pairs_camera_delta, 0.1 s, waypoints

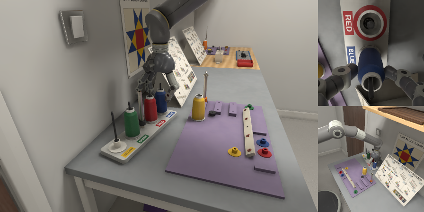R 7 -45 790, 1 89 46, -82 -26 52, 43, tips 0 -34 176, 30 95 176, 0 32 178, -30 95 176. Base. Camera 404, -4 -90 -44

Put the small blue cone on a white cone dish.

position x=+7 y=-48 z=-27 rotation rx=-0.2 ry=-4.5 rz=-2.2 grip=+25 thumb thumb_x=+0 thumb_y=-14 thumb_z=+0 index index_x=+0 index_y=+17 index_z=-9 middle middle_x=+0 middle_y=+14 middle_z=+0 ring ring_x=+0 ring_y=+17 ring_z=-9
